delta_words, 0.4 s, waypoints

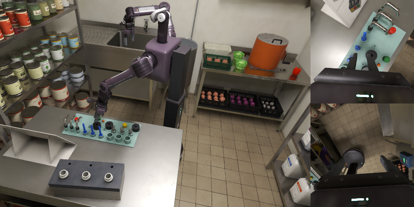R -195 755 1812, 0 100 0, 45 0 89, 110. L -347 967 1002, -37 92 -12, -28 1 96, 30. Base. Camera 1109, 4 63 78, 100 -6 0

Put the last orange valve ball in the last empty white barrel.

R right 0 L right 15 down 41 away 90 tipaway 1 cw 5 tipright 2 B500500500
